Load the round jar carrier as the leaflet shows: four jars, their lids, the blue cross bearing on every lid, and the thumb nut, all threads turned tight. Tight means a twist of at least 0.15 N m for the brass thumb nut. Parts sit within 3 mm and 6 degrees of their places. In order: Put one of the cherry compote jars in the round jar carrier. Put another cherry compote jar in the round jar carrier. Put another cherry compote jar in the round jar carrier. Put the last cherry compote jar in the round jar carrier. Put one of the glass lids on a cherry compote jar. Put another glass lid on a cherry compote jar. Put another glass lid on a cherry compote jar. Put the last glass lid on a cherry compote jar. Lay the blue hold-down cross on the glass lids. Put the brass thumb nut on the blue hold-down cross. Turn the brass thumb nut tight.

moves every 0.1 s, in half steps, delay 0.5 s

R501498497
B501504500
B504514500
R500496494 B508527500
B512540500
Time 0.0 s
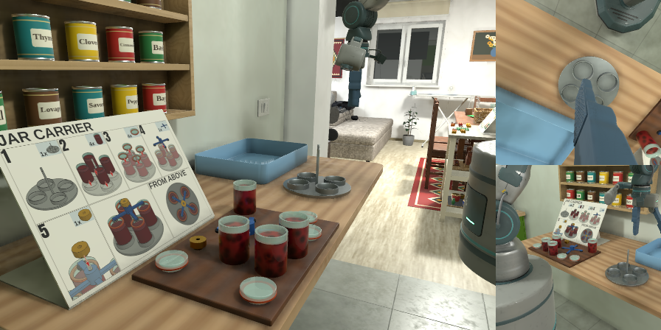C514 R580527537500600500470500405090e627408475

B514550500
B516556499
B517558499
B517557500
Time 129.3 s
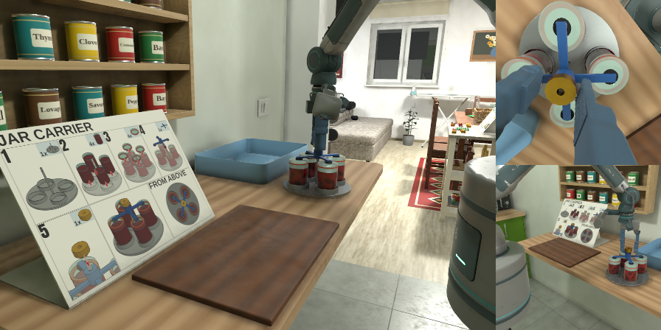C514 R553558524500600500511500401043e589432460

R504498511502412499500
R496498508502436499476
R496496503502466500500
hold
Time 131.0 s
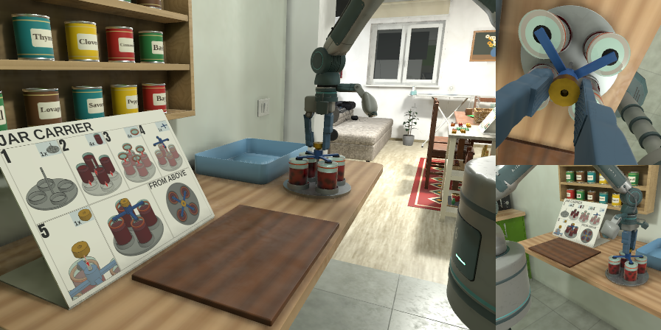C514 R556558526500600500584500447031e591432462

R488496501502612502500
R491496504501612502500
R492496506501612502500
R493496508503612500500
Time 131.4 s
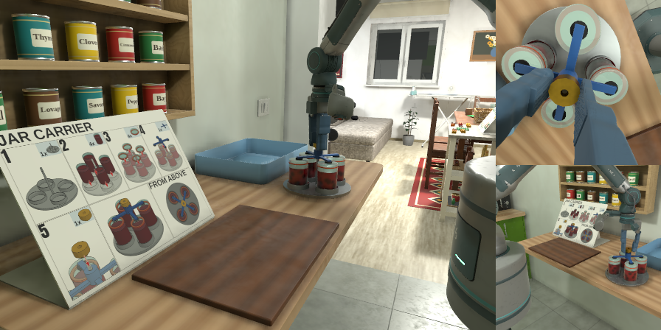C514 R553558525501600500506500400031e589433461

R497496510503612500500
R499496511502614501500
R503496511500614500500
R506496510502612500500
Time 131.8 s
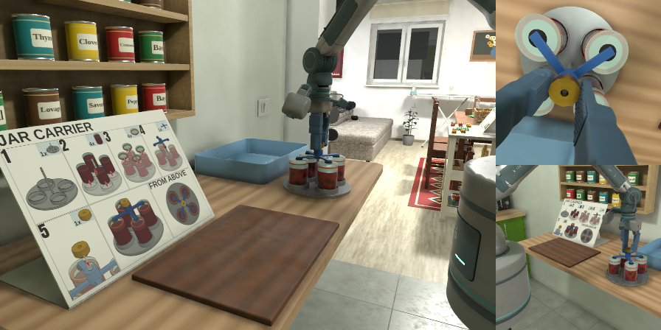C514 R550558526500600500437500422031e588434461

R510496509502612500500
R512496508502612499500
R513496506502612499500
R516496504501612499500
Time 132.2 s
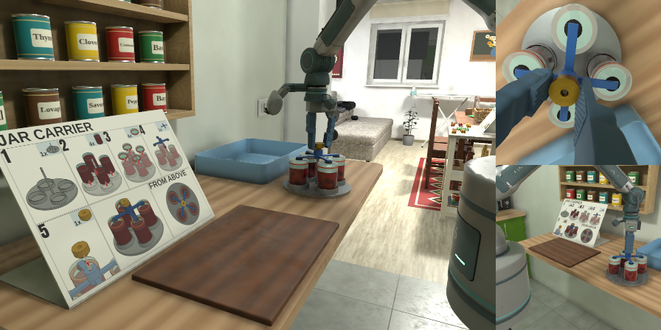C514 R549558529500600500400500496031e587436463

R516496501501612498500
R516496497501612498500
R517496494500612498500
R515496493500608498500
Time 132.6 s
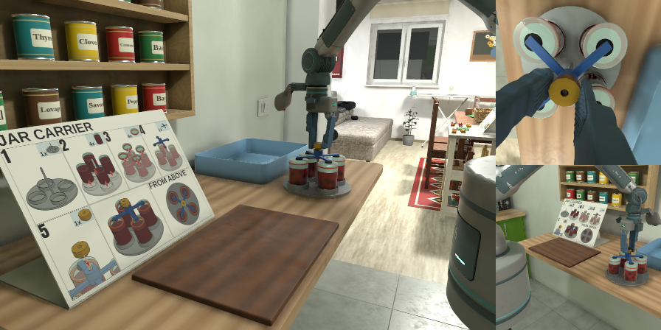C514 R550558532499600500438500579031e588437464

R512496490499588498500
R509496491499564498512
R505496494499534498500
hold
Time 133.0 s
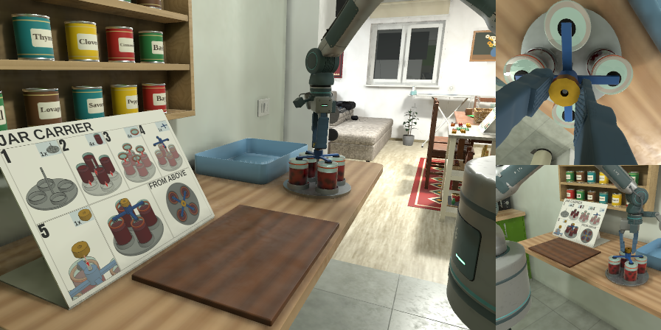C514 R553558533499600500508500600031e589436465

hold
R501498499500496500500
R500498503500478500500
R499496507500452500500
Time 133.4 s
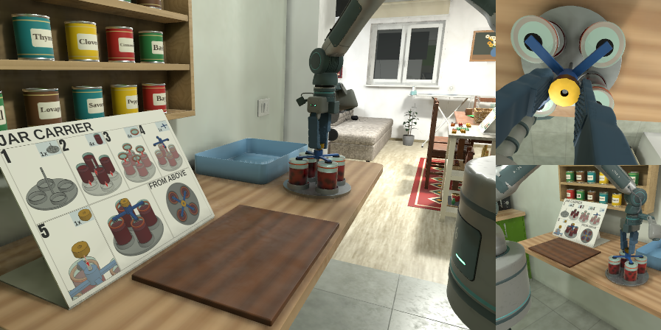C514 R555558531499600500568500574033e591435464

R494496508500422500500
R489496505500398500500
R483498501501390502500
R483498496500388502500
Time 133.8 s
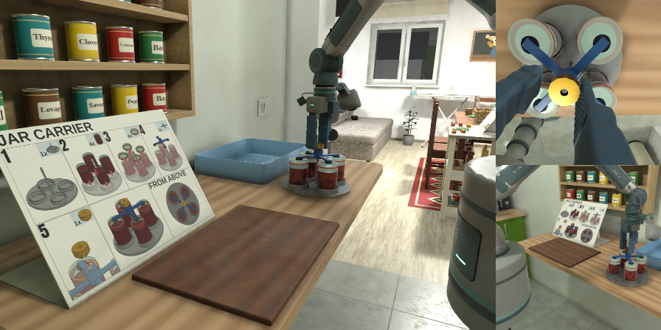C514 R556558531500600500570500571043e590435464

R484496492500388502500
R484496489500388500500
R486496486500388500500
R488496482499388502500
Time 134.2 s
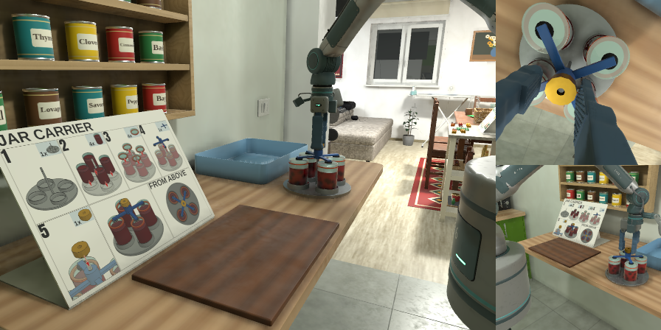C514 R554558533500600500524500597043e589437465

R494496481499388501500
R498498480501388502500
R501498478501388502500
R503496477498388500500
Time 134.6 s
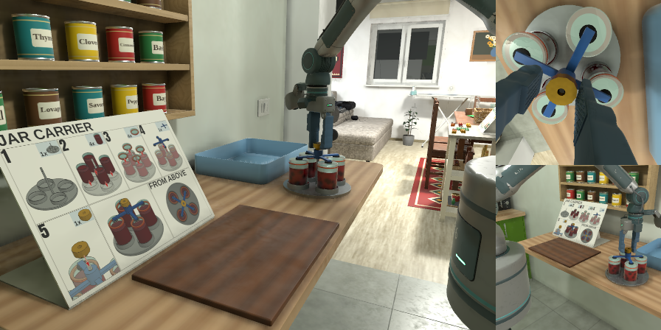C514 R550558533500600500443500582043e587438465

R506496478498388500500
R510496482500388500500
R516498484500388500500
R518498486499388499500
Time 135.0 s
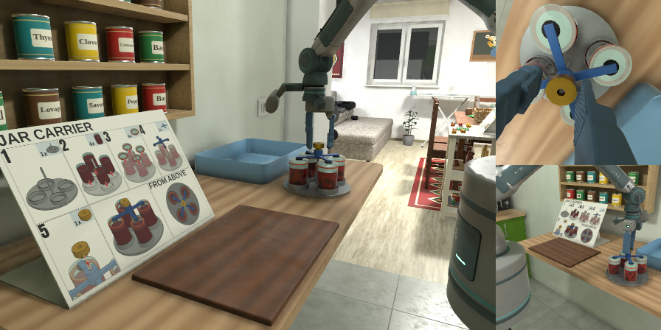C514 R548558529500600501401500512043e586436463

R519496491497388500500
R520496496498388501500
R522498497500388500500
R520498500500388500500
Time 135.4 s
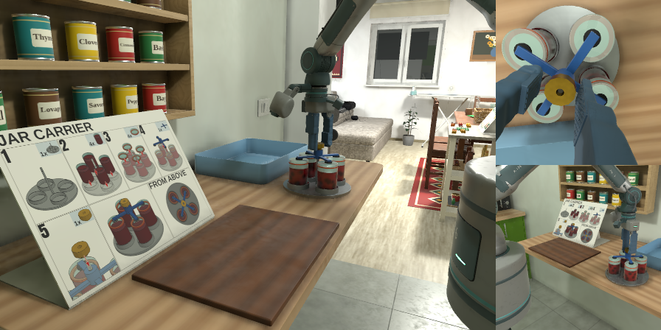C514 R549558525500600501425500433043e587434461

R517496506500388500500
R516496509500388500500
R513498512500388500500
R510498515500392500500
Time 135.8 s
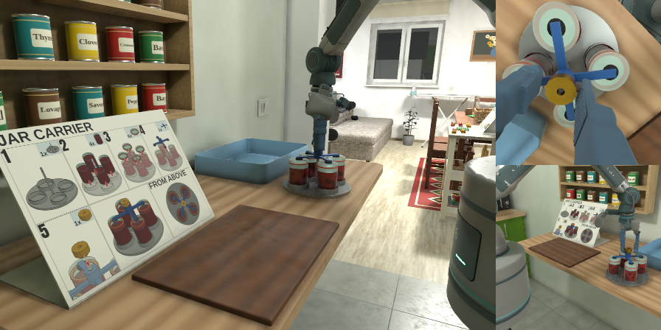C514 R553558524500600500500500400043e589432460

R504498511502412499500
R496496508502436499476
R494496503500466500500
R500496498500490500500
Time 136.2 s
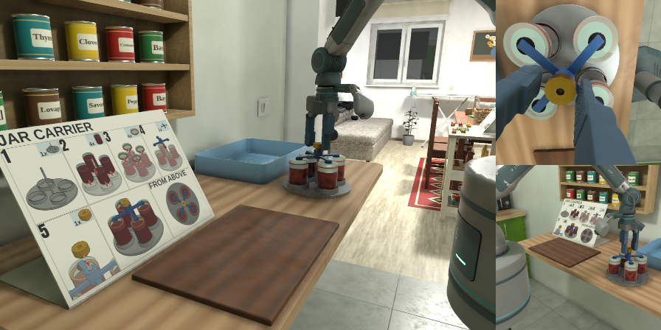C514 R556558525499600500575500434043e591432461

hold
hold
hold
hold
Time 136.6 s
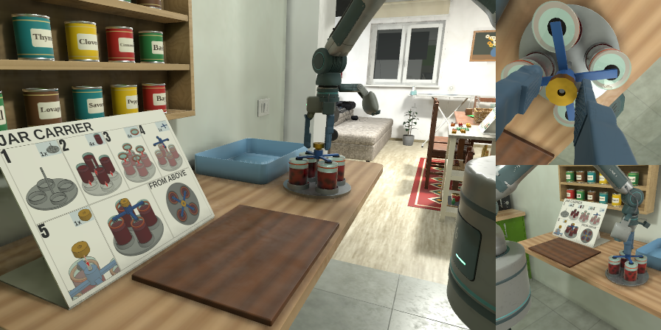C514 R557558528500600500600500495043e591433463

hold
R502496494500524500500
R502496490500550500500
R499496486502580500500
R497496484500600500500
R494496485500610500500
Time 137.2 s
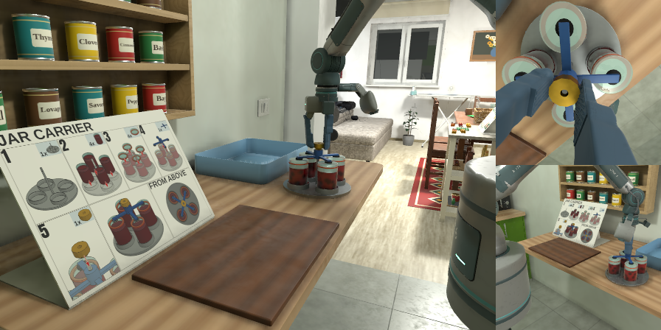C514 R557558529500600500600500499031e591433463

R491496486500612500500
R489496489500612500500
R488496492499612502500
R487496495501612503500
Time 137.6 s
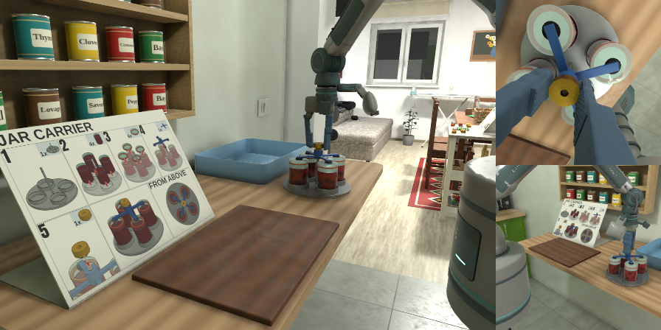C514 R556558527500600500594500465031e591433462

R488496498502612502500
R488496501500612502500
R491496504501612502500
R492496506501612502500
